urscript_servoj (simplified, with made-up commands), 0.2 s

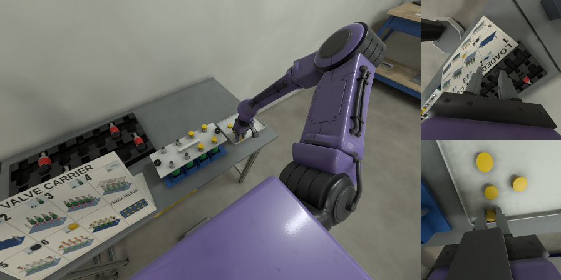R joints 138 46 -7 110 -53 -36 27, 406 -420 19, 0 0 -100, 3 -100 0, 23. L joints 139 73 59 98 -27 -132 15, 461 421 330, 0 0 -100, 83 56 0, 36. Torso joints 823. Base. Head -33 56. Camera 110 -39 667, 47 -30 -83, -54 -84 0
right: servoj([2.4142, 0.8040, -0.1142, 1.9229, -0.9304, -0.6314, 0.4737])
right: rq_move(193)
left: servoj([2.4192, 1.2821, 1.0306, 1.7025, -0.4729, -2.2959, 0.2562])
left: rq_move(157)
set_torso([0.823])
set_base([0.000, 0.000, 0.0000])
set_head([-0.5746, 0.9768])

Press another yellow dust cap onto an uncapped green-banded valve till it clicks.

right: servoj([2.4219, 0.8042, -0.1165, 1.9254, -0.9266, -0.6362, 0.4721])
right: rq_move(255)
set_base([0.000, 0.000, 0.0001])
